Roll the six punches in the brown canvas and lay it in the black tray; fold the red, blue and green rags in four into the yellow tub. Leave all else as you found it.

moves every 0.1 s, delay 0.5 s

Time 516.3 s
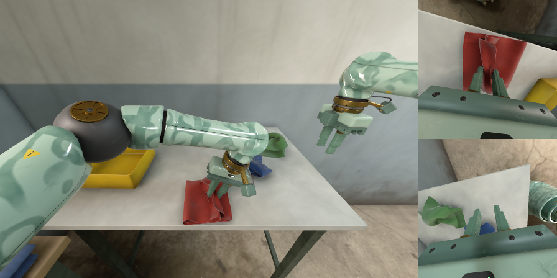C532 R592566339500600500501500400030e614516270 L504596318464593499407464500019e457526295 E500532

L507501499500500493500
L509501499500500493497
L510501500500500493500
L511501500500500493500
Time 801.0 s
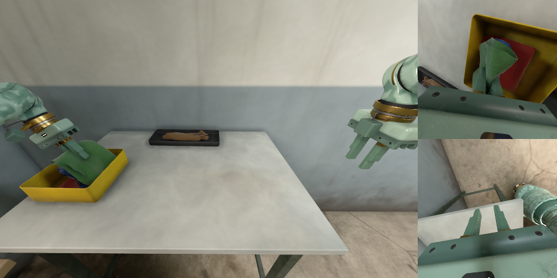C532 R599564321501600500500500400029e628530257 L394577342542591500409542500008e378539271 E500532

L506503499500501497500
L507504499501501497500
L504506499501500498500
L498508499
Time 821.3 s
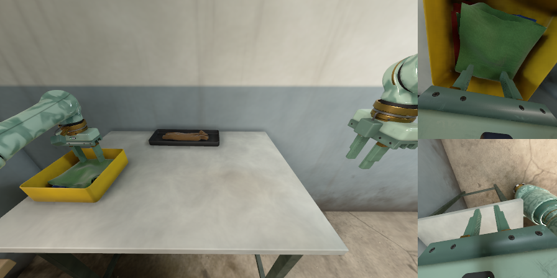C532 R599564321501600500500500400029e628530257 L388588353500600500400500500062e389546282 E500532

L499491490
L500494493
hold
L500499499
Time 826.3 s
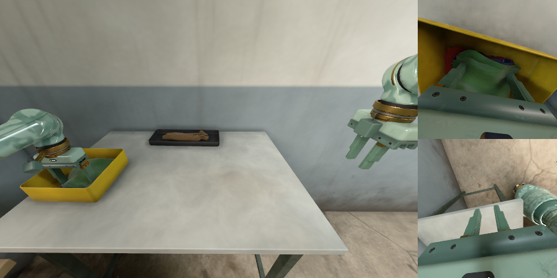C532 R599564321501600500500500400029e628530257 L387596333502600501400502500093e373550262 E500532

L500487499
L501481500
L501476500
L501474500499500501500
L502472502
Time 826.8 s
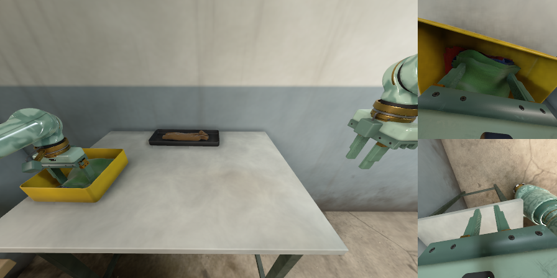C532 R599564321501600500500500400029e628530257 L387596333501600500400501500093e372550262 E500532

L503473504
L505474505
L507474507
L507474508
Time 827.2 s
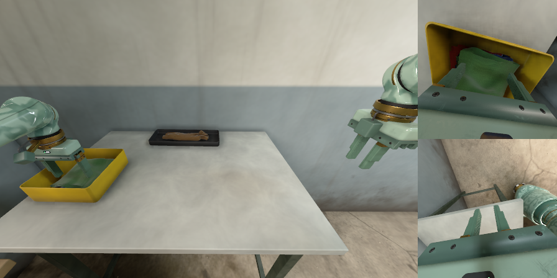C532 R599564321501600500500500400029e628530257 L387587333500600500400500501093e373547263 E500532

L507475508
L506477507
L505480506
L504485504
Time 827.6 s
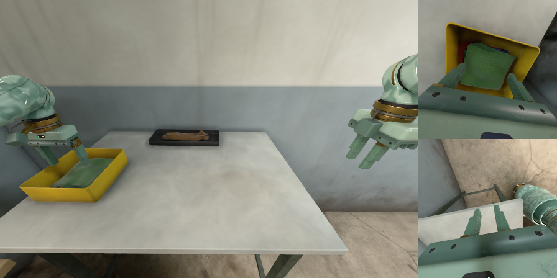C532 R599564321501600500500500400029e628530257 L389576335499600500400499501093e375542266 E500532

L503491503
L502495501
hold
hold
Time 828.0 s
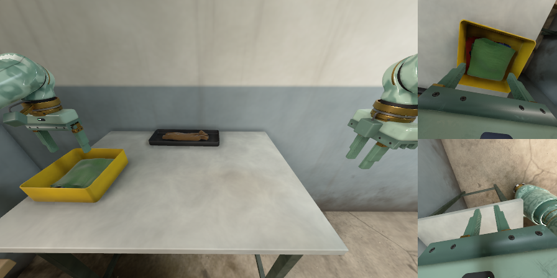C532 R599564321501600500500500400029e628530257 L391566339499600500400499501093e379536271 E500532

hold
L504499496
L509497491
L516495484
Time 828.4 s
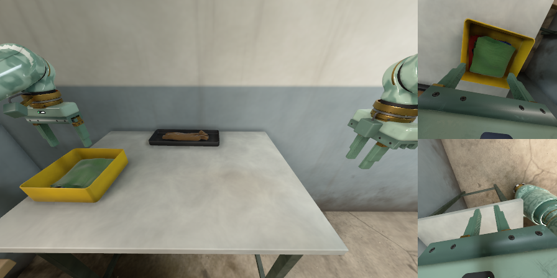C532 R599564321501600500500500400029e628530257 L392562340499600499400499501093e382533273 E500532

L522495478e491491487
L529494473500500499500
L533492470
L534492469
L534493469
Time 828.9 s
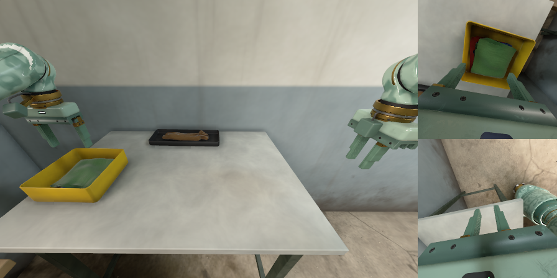C532 R599564321501600500500500400029e628530257 L394562338498600500400498501093e381532272 E500532

L534492468500499499500
L534492469
L531493471
L527494475
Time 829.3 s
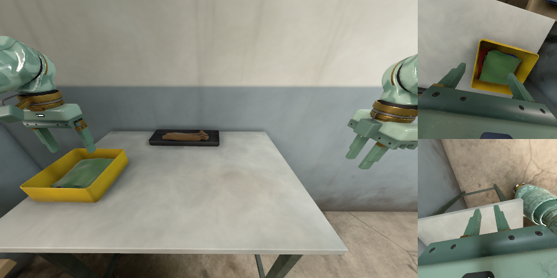C532 R599564321501600500500500400029e628530257 L406559328499600501400499501093e377529266 E500532

L519495482
L513496488
L507498494499500499500
L502499498
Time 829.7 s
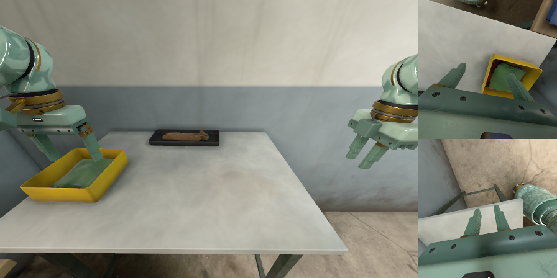C532 R599564321501600500500500400029e628530257 L420556314499600501400499500093e375525262 E500532

hold
hold
hold
hold
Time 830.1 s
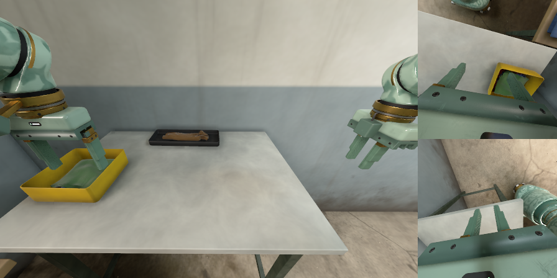C532 R599564321501600500500500400029e628530257 L429555306499600501400499500093e376522262 E500532

hold
hold
hold
hold
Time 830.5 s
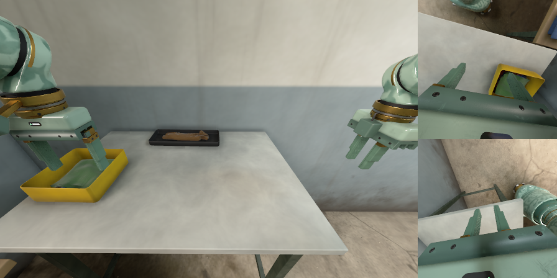C532 R599564321501600500500500400029e628530257 L429555306500600500400500500093e376522262 E500532

hold
hold
hold
hold
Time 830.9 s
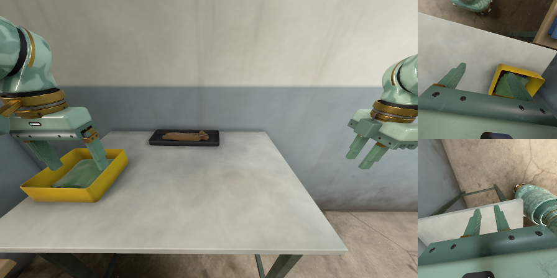C532 R599564321501600500500500400029e628530257 L429555306500600500400500500093e376522262 E500532

hold
hold
hold
hold
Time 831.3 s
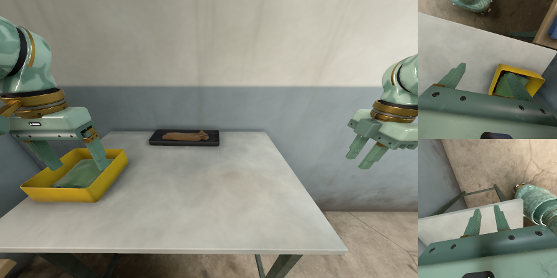C532 R599564321501600500500500400029e628530257 L429555306500600500400500500093e376522262 E500532

done
